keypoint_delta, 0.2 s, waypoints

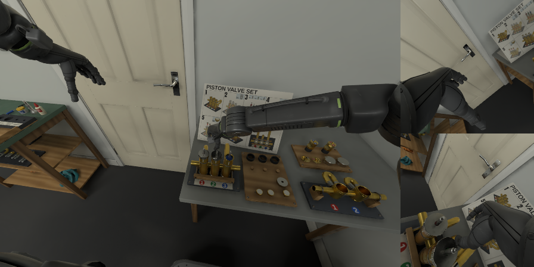R 53 411 380, 0 100 0, -39 0 92, 26, tips 17 16 104, 12 72 105, 5 36 62, -9 34 55, -18 32 50. L -301 174 361, 0 100 0, -15 0 -99, 81, tips 13 10 103, 18 -89 104, 3 -90 105, -11 -90 102, -24 -88 86. Base. Camera 559, 0 68 73, 100 0 0

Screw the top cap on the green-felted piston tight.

R512501484506499496493499501t491494500i501500500m500500500r500500499l500500500 L500500500 B500500500
